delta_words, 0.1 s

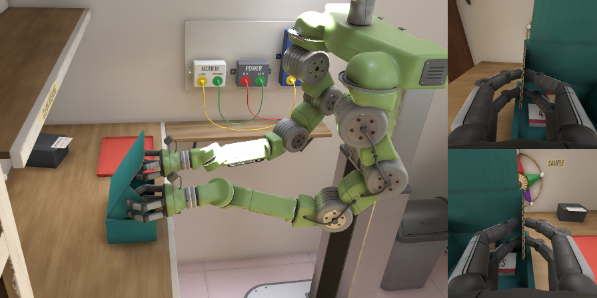R -250 725 1115, -98 9 -16, -16 0 99, 4, tips 19 -10 143, 18 10 144, -18 11 144, -18 -6 142. L -219 725 926, -98 9 -16, -16 -2 99, 0, tips 18 9 143, 18 -7 142, -18 -9 144, -18 5 142. Base. Camera 851, 2 50 86, 100 -5 0

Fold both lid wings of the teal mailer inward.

R down 1 near 1 tipaway 0 open 2t500498500i500499499m500501500r500498500 L down 2 away 1 tipnear 1t500499499i500519488m500509497r500485491 B500500500
